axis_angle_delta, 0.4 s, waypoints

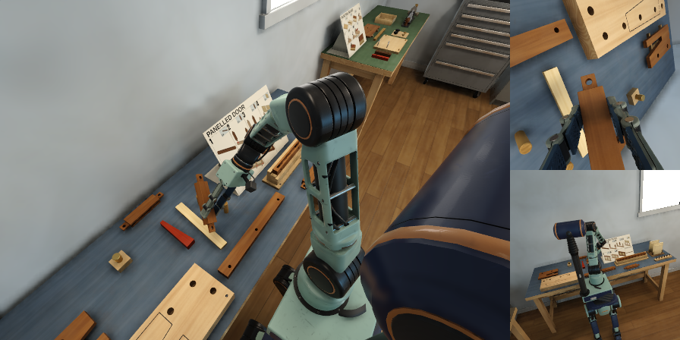R 418 -7 155, 23 61 -76, 13 75 65, 39. Base. Camera 67 281 835, 36 -56 -74, -83 -55 1

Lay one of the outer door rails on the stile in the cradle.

position: -4.8 -14.1 0.7; rotation: -0.48 -0.88 0.00 23.2; gripper: 0.0
